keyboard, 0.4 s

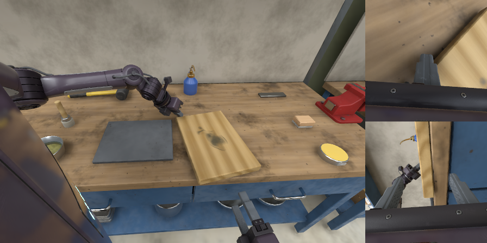R 171 487 219, -21 0 98, 0 100 0, 76. L -3 472 609, 51 80 32, 79 -29 -54, 0. Camera 502, 1 64 77, 100 -2 0

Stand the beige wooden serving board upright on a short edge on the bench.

L> d11 s60
